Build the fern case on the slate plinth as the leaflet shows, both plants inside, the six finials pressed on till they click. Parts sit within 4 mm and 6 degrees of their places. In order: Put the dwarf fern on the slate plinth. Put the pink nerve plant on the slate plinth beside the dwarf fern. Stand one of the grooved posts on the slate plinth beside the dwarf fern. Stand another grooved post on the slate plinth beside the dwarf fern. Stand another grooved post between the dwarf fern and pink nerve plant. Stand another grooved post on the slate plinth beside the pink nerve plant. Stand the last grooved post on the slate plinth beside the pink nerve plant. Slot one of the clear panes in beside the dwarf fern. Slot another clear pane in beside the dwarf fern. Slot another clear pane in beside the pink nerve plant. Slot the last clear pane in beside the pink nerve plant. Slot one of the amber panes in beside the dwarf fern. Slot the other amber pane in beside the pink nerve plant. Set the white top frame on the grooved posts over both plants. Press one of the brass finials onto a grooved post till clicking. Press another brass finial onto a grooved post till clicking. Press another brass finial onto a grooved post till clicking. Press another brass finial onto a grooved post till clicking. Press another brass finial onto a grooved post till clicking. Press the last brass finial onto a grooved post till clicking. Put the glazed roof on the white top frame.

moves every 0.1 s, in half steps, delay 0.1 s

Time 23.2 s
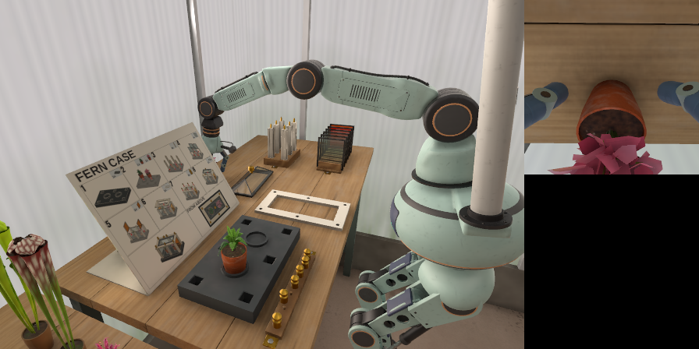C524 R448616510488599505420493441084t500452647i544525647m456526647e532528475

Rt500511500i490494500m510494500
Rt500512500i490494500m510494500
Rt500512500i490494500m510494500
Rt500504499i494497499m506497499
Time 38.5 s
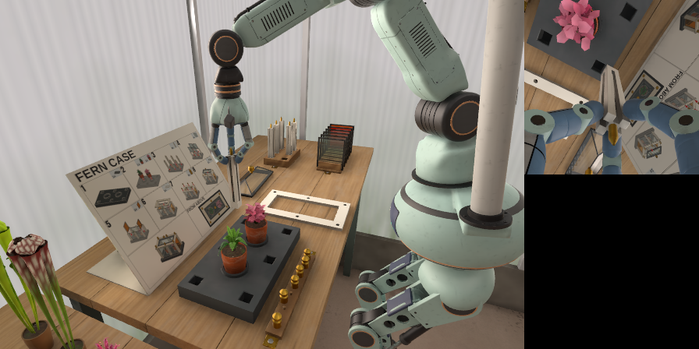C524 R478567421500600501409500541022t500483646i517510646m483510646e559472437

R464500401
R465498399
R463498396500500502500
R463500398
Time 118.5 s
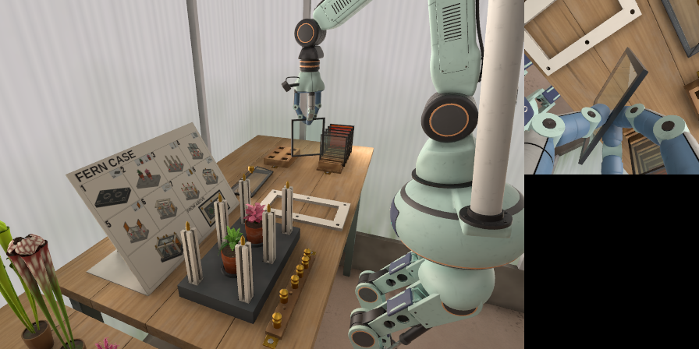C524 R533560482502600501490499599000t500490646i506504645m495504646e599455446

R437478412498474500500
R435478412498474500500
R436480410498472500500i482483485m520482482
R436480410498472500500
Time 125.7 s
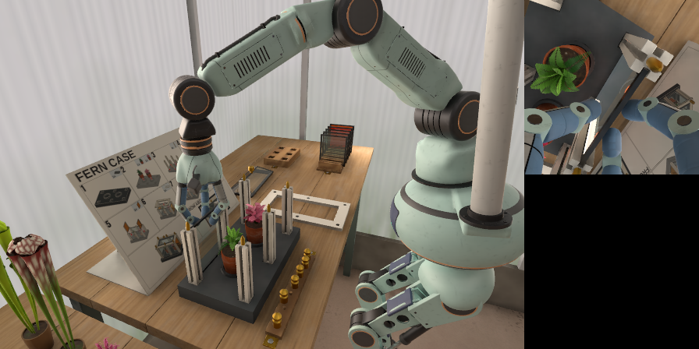C524 R467587386500600498409501541022t500481646i516510646m483510646e542493418

R502460502
R512442519500506500500
R527432540500512500500
R545454564500518498500
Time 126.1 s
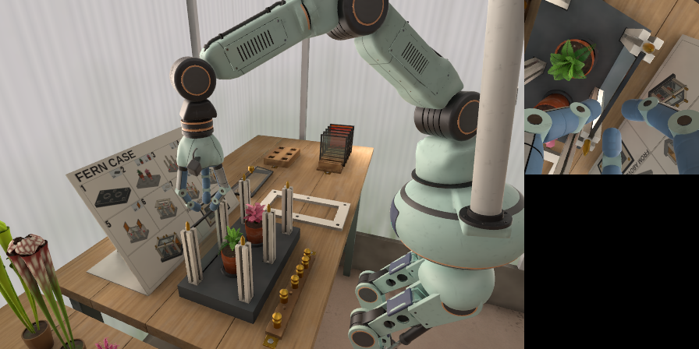C524 R469577389500600498410501544023t500481646i516510646m483510646e545488420

R555486581500524498500
R560500590500526498500
R562502592500528498500
R562502590502528500500
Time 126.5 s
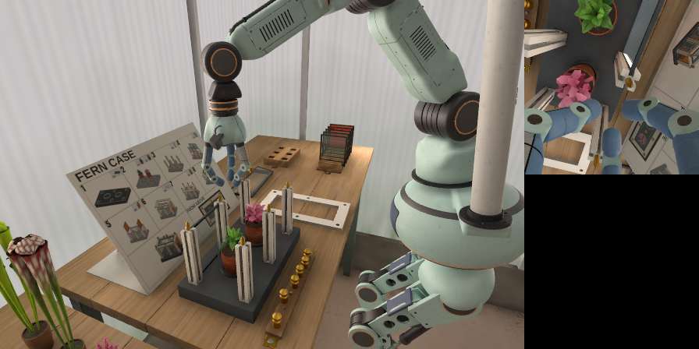C524 R481573407500600497420502559023t500481646i516510646m483510646e555476429

R561502588502526500500
R562500590500526498500
R562500590500526498500
R560502590502526498500
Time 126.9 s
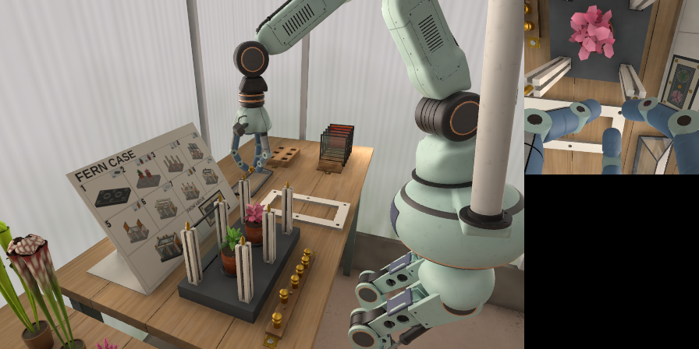C524 R494573427500600497433502575023t500481646i516510646m483510646e567467439

R560502590502526498500
R560502590502526498500
R561502588502526498500
R562502590502526498500
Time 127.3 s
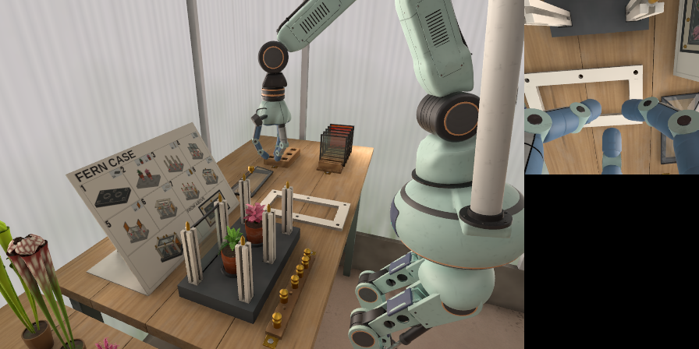C524 R508574447500600498450502586023t500481646i516510646m483510646e577461445

R562502590500526498500
R560502590500526498500
R560502592502526498500
R560500590502526498500
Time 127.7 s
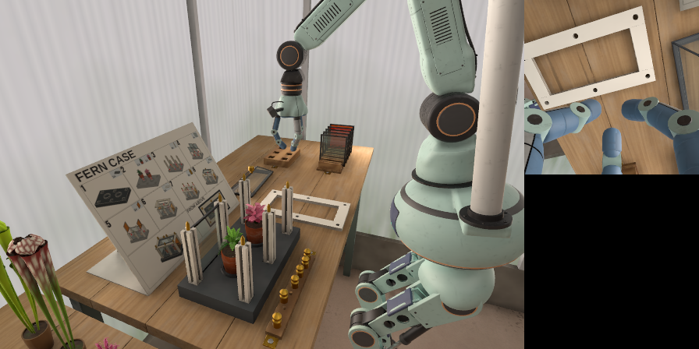C524 R521574467500600497468502595023t500481646i516510646m483510646e586458448

R562500590502526498500
R560502590502526498500
R560502590502526498500
R562502592502526498500
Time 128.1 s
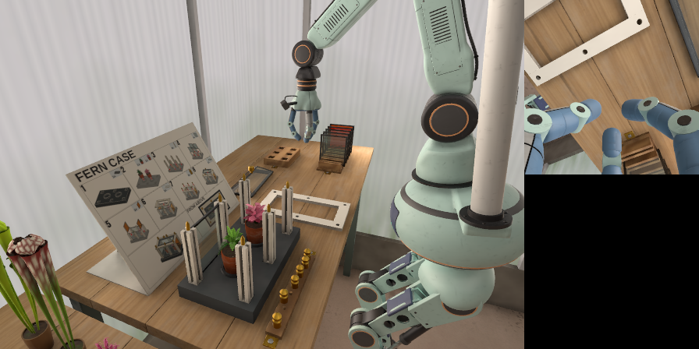C524 R534575487500600498488502599023t500481646i516510646m483510646e591457451

R560502590502526500500
R560502590502526498500
R560502590502526498500
R560502590502526498500
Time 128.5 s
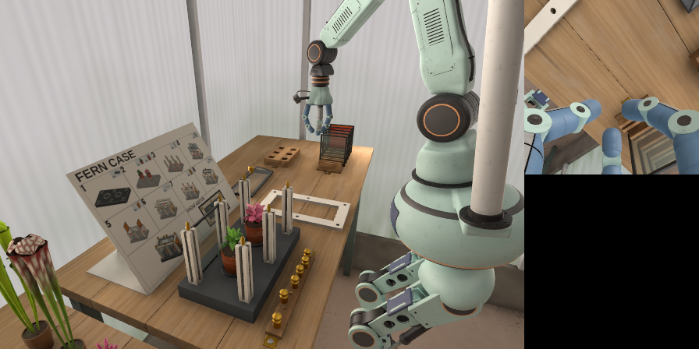C524 R548575506500600498508502600023t500481646i516510646m483510646e592458455

R562502594502526498500
R562502594502526498500
R558506589502526498500
R557518585502524498500
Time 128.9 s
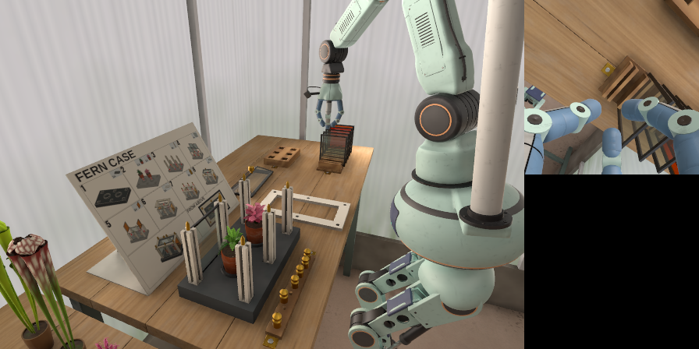C524 R561575527500600498528502596023t500481646i516510646m483510646e591460464

R550532573502522498500
R532542547502514498500
R512542519
R500524504
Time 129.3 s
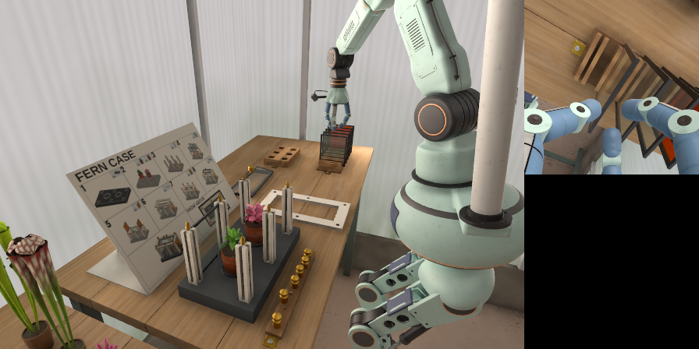C524 R570583540500600499541501591023t500481646i516510646m483510646e591464475

R498508500
hold
R500500500
R500502500
R500514500500502502500
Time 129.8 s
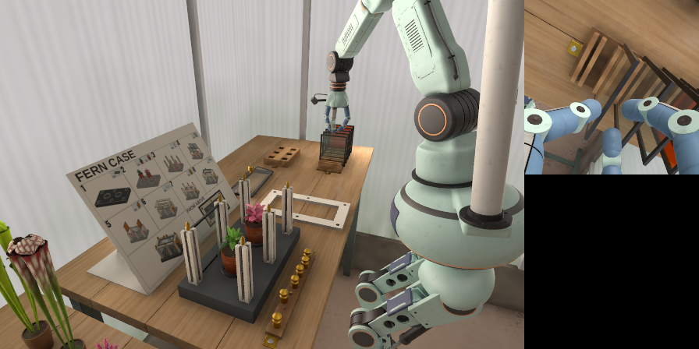C524 R570585540500600499540501592023t500481646i516510646m483510646e590466477

R500528500
R500534500
R500532498
R500520498
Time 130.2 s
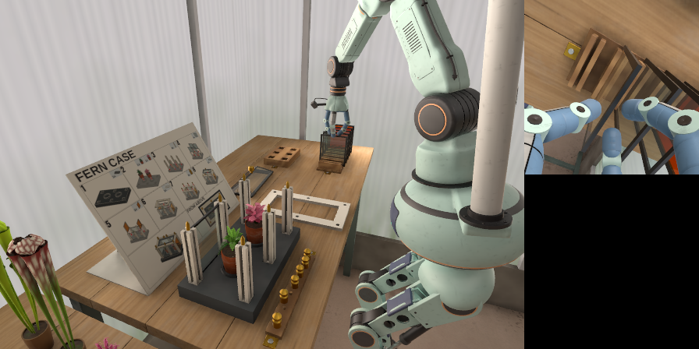C524 R570590540500600499541501591023t500481646i516510646m483510646e589467480

R500506500502500500500
R500500500
Rt500505500i496498500m503498500
hold
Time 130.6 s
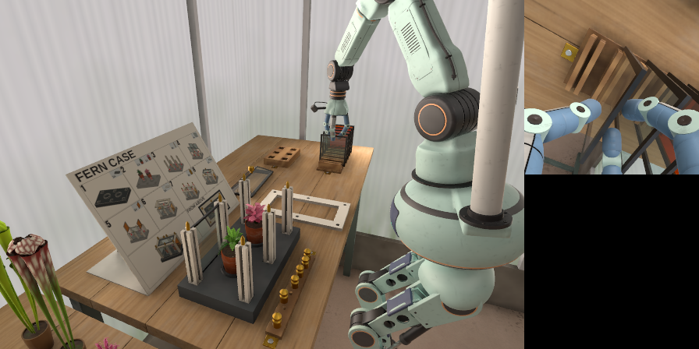C524 R570592540500600500541500591023t500481646i516510646m483510646e588468481

Rt500505500i496497500m503498500
Rt500505500i496497500m504498500
Rt500505500i496497500
Rt500505500i496498500m504498500
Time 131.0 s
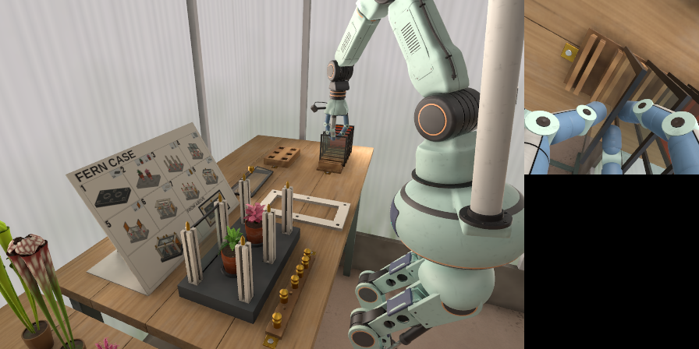C524 R570592540500600500541500591013t500487647i512507647m487508646e588468481

Rt500500499i499500500m504498500
Rt500499499m504497500
Rm504497500
Rm505497500
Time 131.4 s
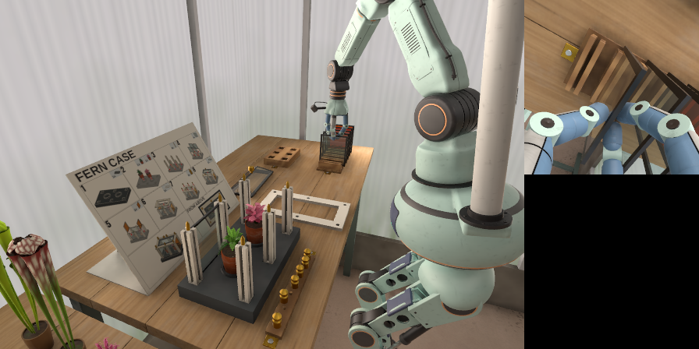C524 R570592540500600500541500591008t500487646i510507647m491506647e588468481

Rm505496499
Rt500505498i494496497m506496496
Rt500513493i484490490m514491489
Rt500520488i476486482m521486481
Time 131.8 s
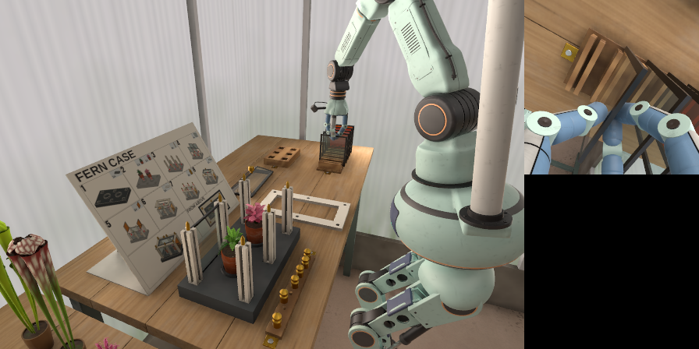C524 R570592540500600500541500591003t500488646i508505646m495504646e588468481

R500498500t500520488i477486481m522486481
R500488500
R500476500
R500464500m522486481
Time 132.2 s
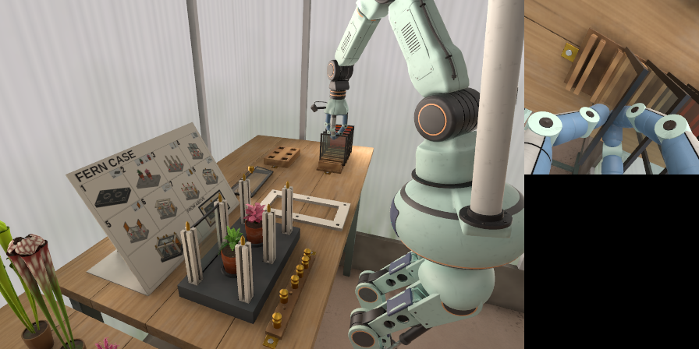C524 R570591540500600500541500591000t500489645i506504645m495504645e589468480

R500456500
R500460500
R500470500
R500484500
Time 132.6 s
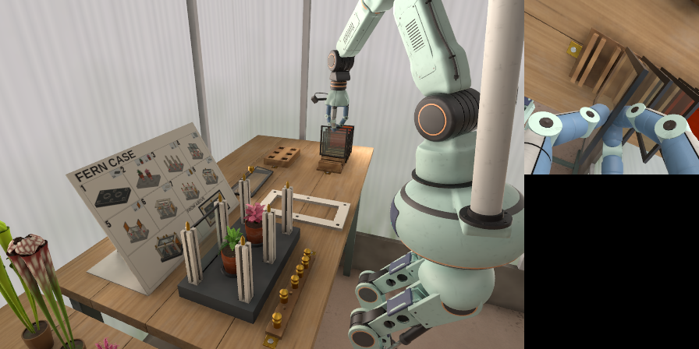C524 R570583540500600500541500591000t500489645i506504645m495504645e591465476

R500494500
hold
hold
R498482498
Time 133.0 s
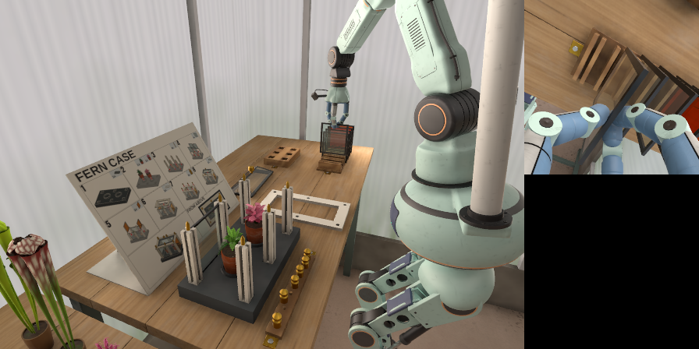C524 R570581540500600500541500591000t500489645i506504645m495504645e591464475

R495462490500496500500
R485452465500490500500
R471450439500484500500
R461460420500478500500
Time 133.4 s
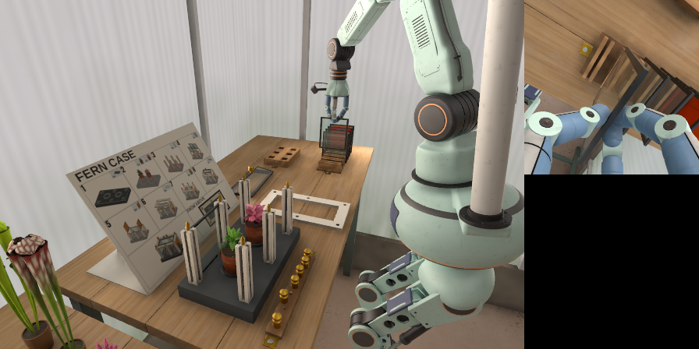C524 R567573535499600500536500593000t500489645i506504645m495504645e592461469

R456472408500474498500
R456478406498474498500
R456480404498474500500
R456482406498474500500
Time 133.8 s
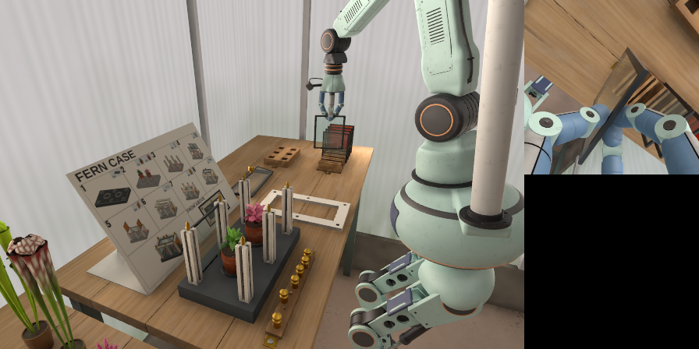C524 R558566514501600501518499598000t500489645i506504645m495504645e596456454

R454480406498474500500
R454480406498474500500
R454480404498474502500
R456480406498474500500
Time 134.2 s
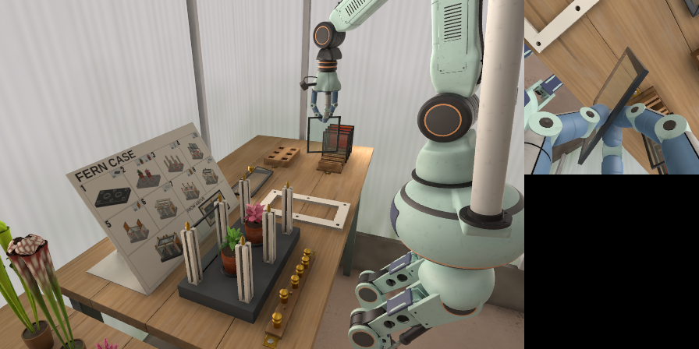C524 R549562494501600501498499600000t500489645i506504645m495504645e602454444

R452478404498474500500
R454480406498474500500
R454480404498474500500
R452480404498474500500
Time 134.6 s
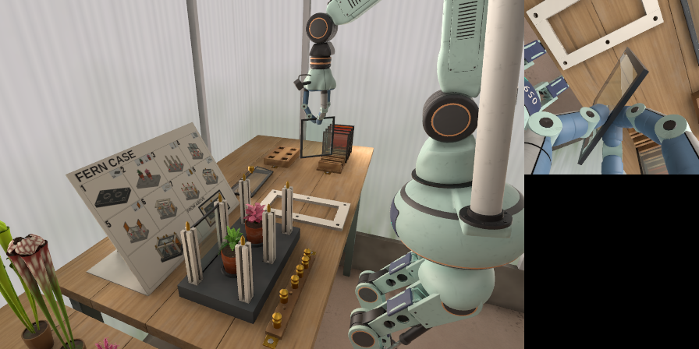C524 R538557470501600502476499597000t500489645i506504645m495504645e609453441

R452480404496474500500
R454480404496474500500
R452480404498474500500
R452480404498474500500
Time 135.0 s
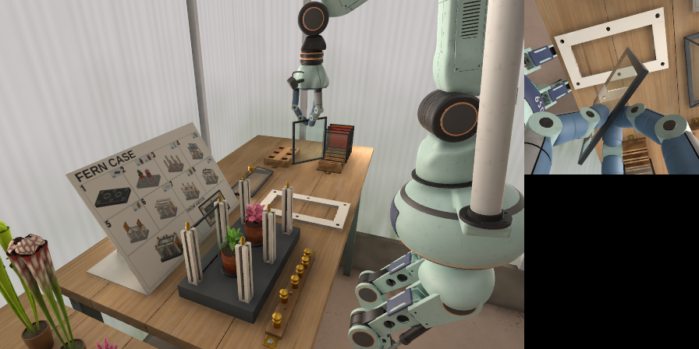C524 R530553452502600501460499592000t500489645i506504645m495504645e608453443

R452480404498474500500
R454480406498474500500
R454482404498474500500
R454482406496474500500
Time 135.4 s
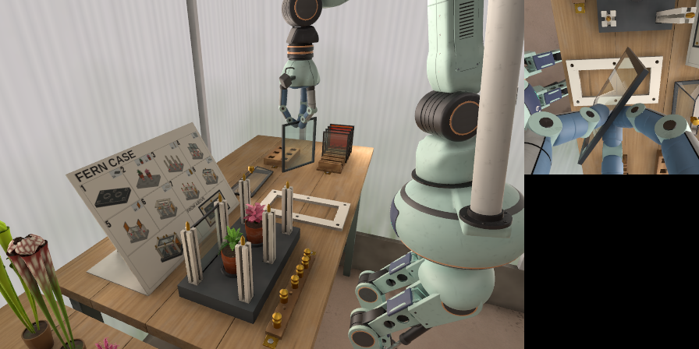C524 R521548431502600502442499582000t500489645i506504645m495504645e601454443

R452480404496474500500
R454480404498474500500
R454480404498474500500
R454480404498474500500
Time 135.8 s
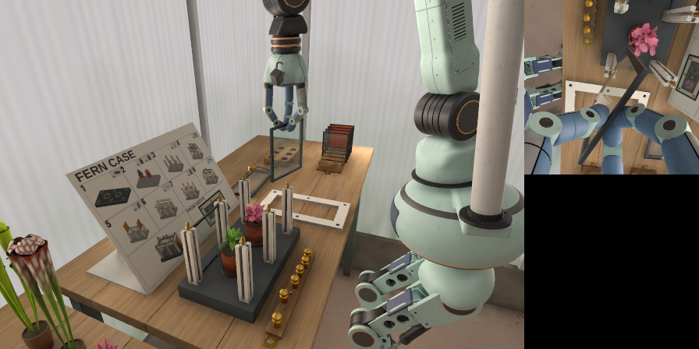C524 R511544409502600502427500569000t500489645i506504645m495504645e589457439

R454480406498474500500
R456482406498474500500
R456484406498474500500
R458496410498476500500
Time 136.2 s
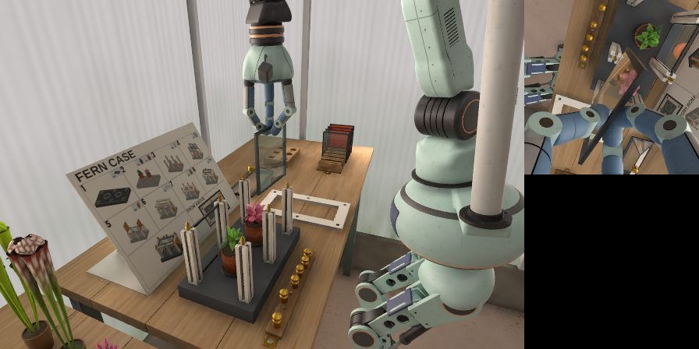C524 R502540388503600502415501553000t500489645i506504645m495504645e577462430

R459514414498476500500
R471544443500484500500
R486564473500492500500
R497558492
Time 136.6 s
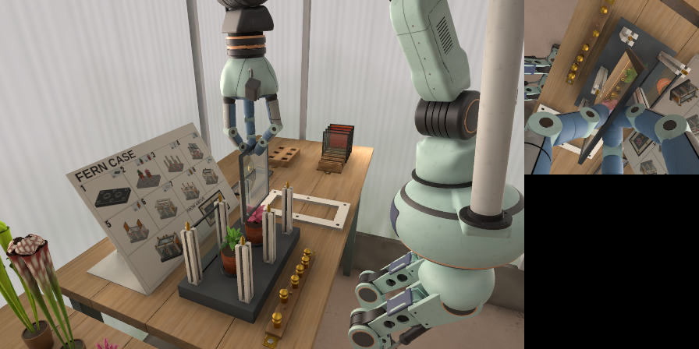C524 R494546373503600502408502540000t500489645i506504645m495504645e566470419

R500540500
R500522500
hold
hold
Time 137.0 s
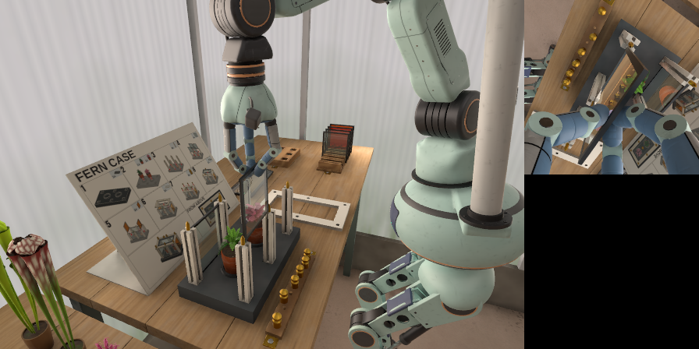C524 R494553372503600502408502540000t500489645i506504645m495504645e564471418

hold
hold
R500500504
hold
R502500504
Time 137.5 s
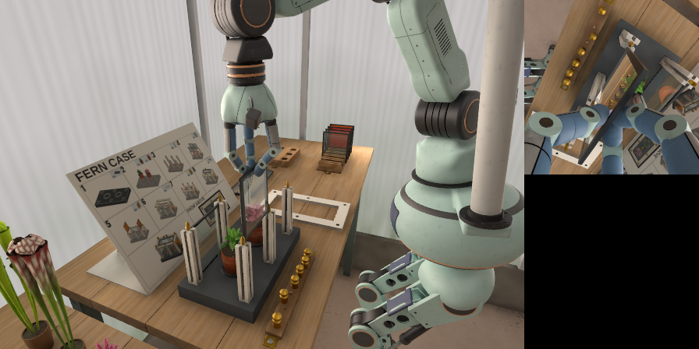C524 R494553373503600502408502540000t500489645i506504645m495504645e564471418

hold
R500502500
R500504498
R498504498
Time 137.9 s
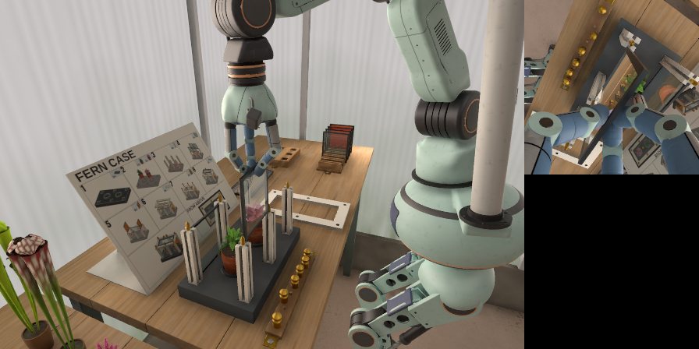C524 R494554373503600502408502540000t500489645i506504645m495504645e564471418

R498504498
R498504498
R500506498
R500506500
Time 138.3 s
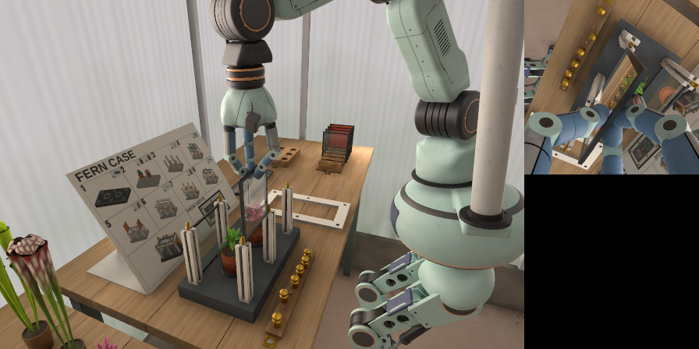C524 R494555373503600502408502540000t500489645i506504645m495504645e563472418

R502506502
R502504502
hold
hold
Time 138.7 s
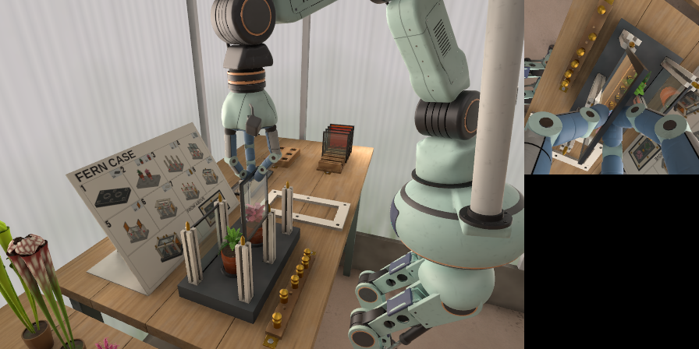C524 R494556373503600502408502540000t500489645i506504645m495504645e563472418

R500514502498500500500
R501530506496500502500
R501544506496500502500
R502554502496500502500
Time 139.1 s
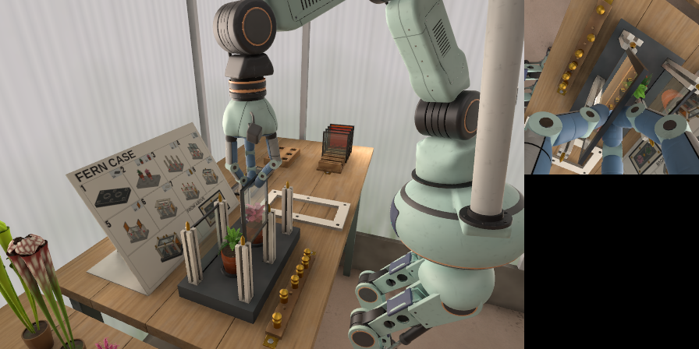C524 R494560374502600500408502540000t500489645i506504645m495504645e563472418

R502570500
R502580500
R500578502
R500572502
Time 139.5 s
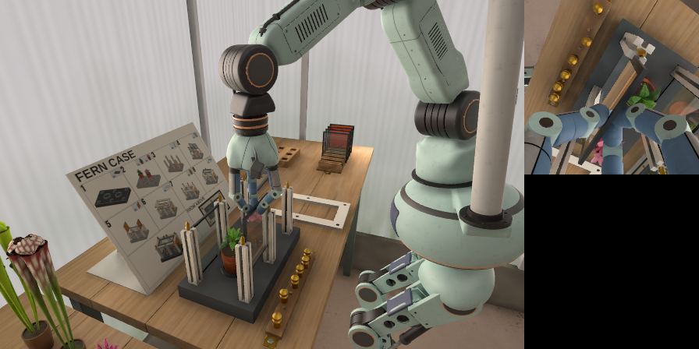C524 R495576374502600499408502540000t500489645i506504645m495504645e560474417

R500554500
R502534498t500514492i483490488m518489487
R502516500t500505497i494496496m506496496
Rt500499500i501500500m499500500
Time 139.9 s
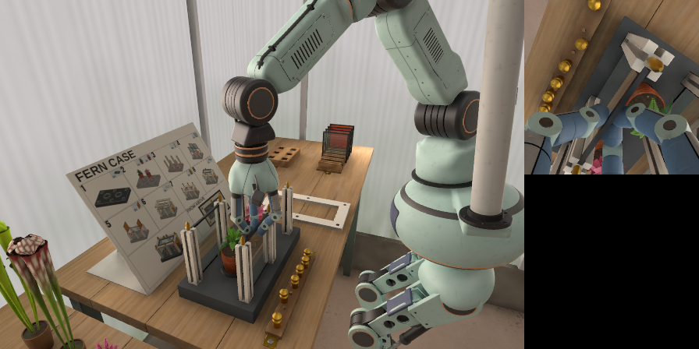C524 R495586374502600499408502540000t500489645i506504645m495504645e556478415

Rt500497500i503501500m497502500
Rt500496500i504502500m496502500
Rt500493500i507504500m491504500
Rt500493501i507504501m491504501
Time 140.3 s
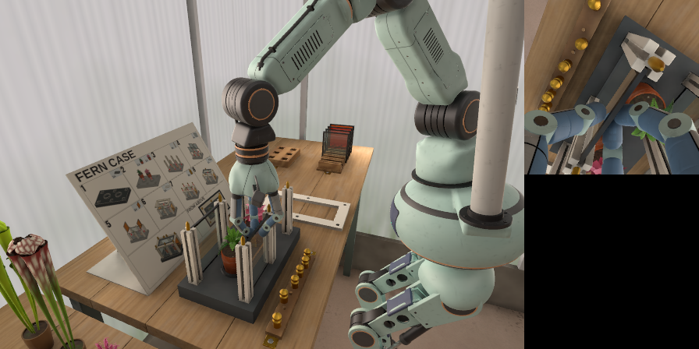C524 R495587374502600499408502540008t500485646i509506645m492506646e556478415

Rt500497501
hold
Ri502501501
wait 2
R500482500
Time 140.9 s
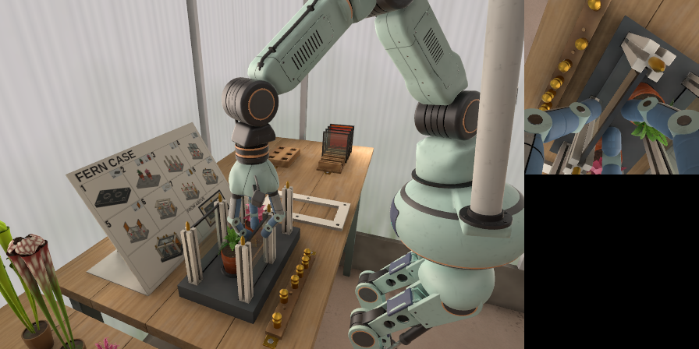C524 R495587374502600499408502540022t500481647i516510646m484509646e556478415

R500460502
R508440519500504500500
R520432542500510500500
R532454569500518500500
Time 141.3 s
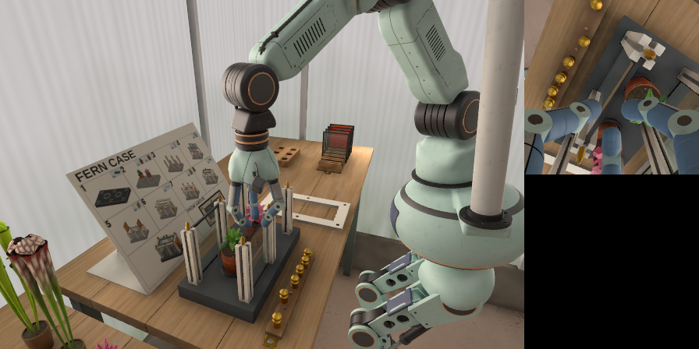C524 R495579376501600499409502541022t500481647i516510646m484509646e559475418

R540482590500524498500
R546496598502526498500
R546500596502526500500
R546500596502526500500
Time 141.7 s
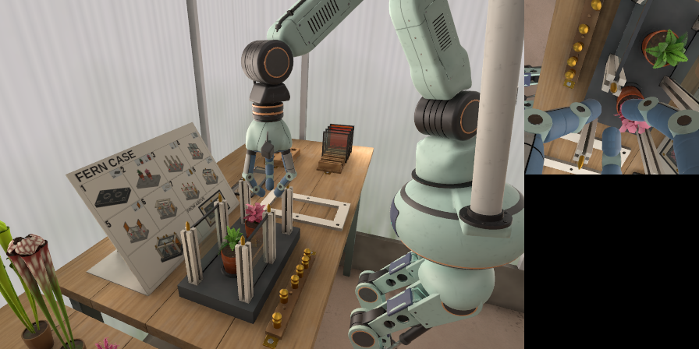C524 R503573394501600498417502555022t500481647i516510646m484509646e570466428

R547500600502526498500
R546500598500524498500
R544500596502524498500
R546500596502526498500
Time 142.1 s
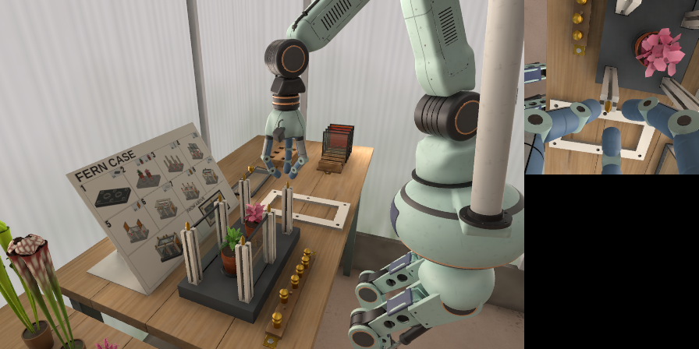C524 R513573415501600498429502570022t500481647i516510646m484509646e580460438

R546500598502526500500
R546500598502526500500
R546500596502524498500
R544500596502524498500
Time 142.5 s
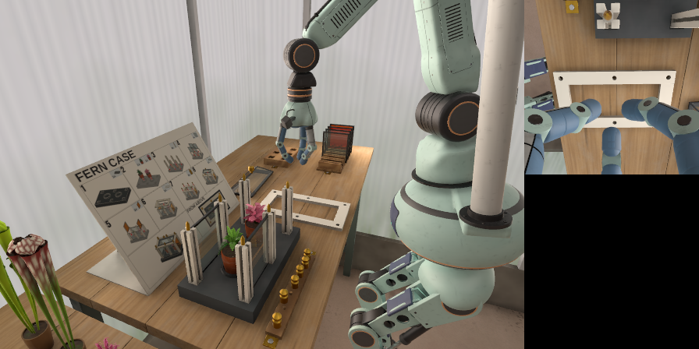C524 R523573437501600498444502583022t500481647i516510646m484509646e591456443

R544500598502526498500
R545500600502526500500
R545500600502524500500
R546500598504524498500
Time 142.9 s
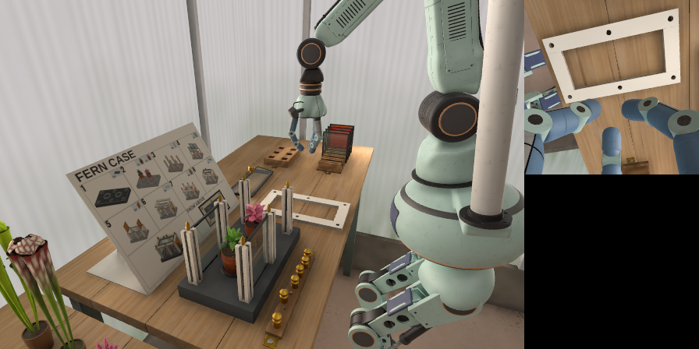C524 R533573458500600498461502592022t500481647i516510646m484509646e598455445

R546500598504526498500
R546500598502526498500
R545500600502526498500
R545500600502524498500
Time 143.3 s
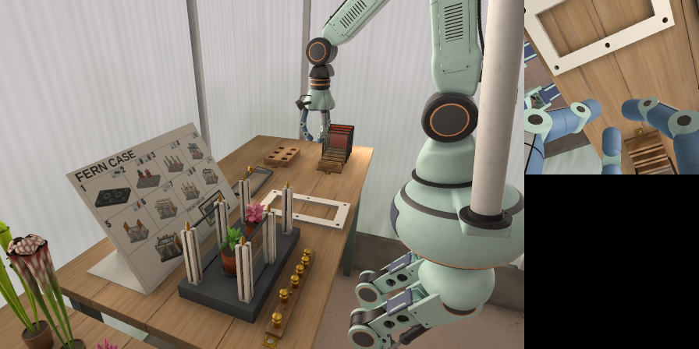C524 R544573482500600498482502598022t500481647i516510646m484509646e599455446

R545500600502524498500
R544500600502526498500
R544500598502526498500
R545500600502526500500
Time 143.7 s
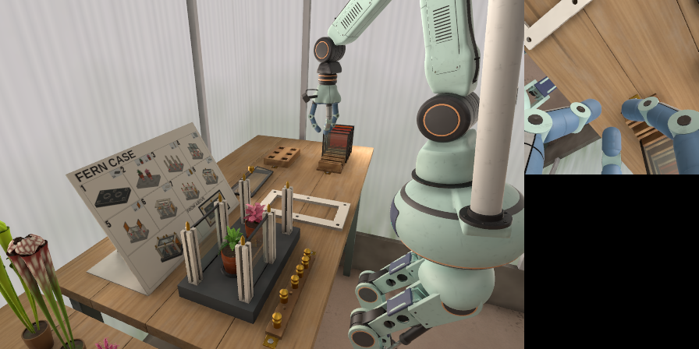C524 R552573501500600498499502600022t500481647i516510646m484509646e596456451

R545502600502524500500
R545502600502524498500
R545500600502526498500
R544502598502526498500
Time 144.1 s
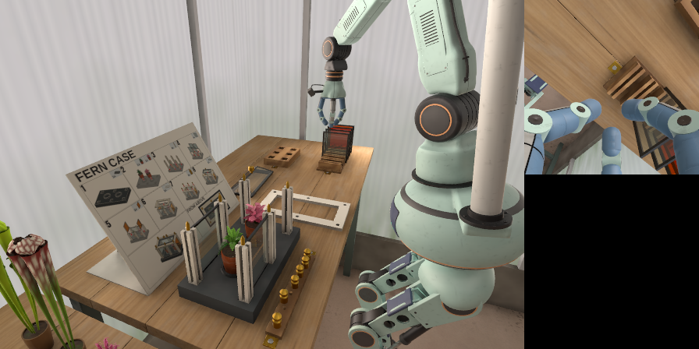C524 R562573523500600498518502598022t500481647i516510646m484509646e593459461

R544506596502524498500
R539528588502522498500
R532550571502518500500
R518556542502510500500
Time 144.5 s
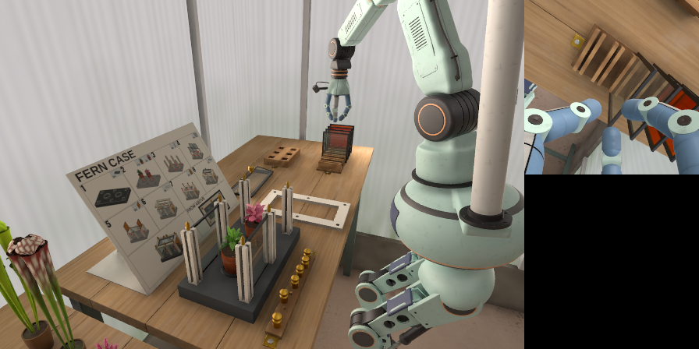C524 R572577546500600499538501593022t500481647i516510646m484509646e592466479

R507546517
R502526502
R500508500
hold
